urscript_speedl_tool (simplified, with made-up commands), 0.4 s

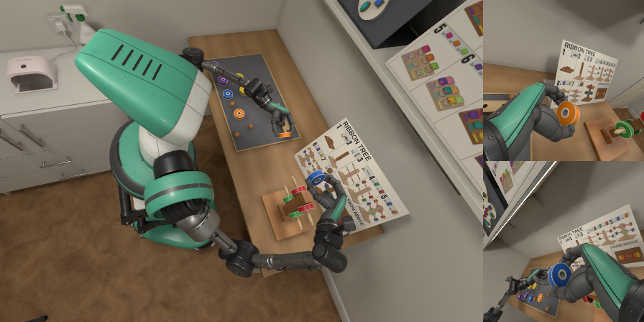R 307 607 239, -35 29 89, 93 14 33, 47, tips 16 15 125, 24 76 126, 6 77 126, -10 42 56, -22 42 51. L 281 796 521, 21 51 -83, -95 -10 -30, 47, tips 15 -15 124, 24 -77 125, 7 -77 126, -10 -43 56, -22 -42 51. Base. Camera 1783, 12 90 43, 99 -13 0

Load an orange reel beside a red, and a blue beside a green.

right: speedl(in_tool([-0.086, 0.002, -0.216, 0.00, 0.36, 0.06]), a=5)
right: rq_move(170)
right: set_thumb([0.000, 0.000, 0.000])
right: set_index([0.000, 0.000, 0.000])
right: set_middle([0.000, 0.000, 0.000])
right: set_ring([0.000, 0.000, 0.000])
right: set_little([0.000, 0.000, 0.000])
left: speedl(in_tool([0.094, 0.043, 0.078, -0.01, 0.41, -0.09]), a=5)
left: rq_move(170)
left: set_thumb([0.000, 0.000, 0.000])
left: set_index([0.000, 0.000, 0.000])
left: set_middle([0.000, 0.000, 0.000])
left: set_ring([0.000, 0.000, 0.000])
left: set_little([0.000, 0.000, 0.000])
set_base([0.000, 0.000, 0.000])
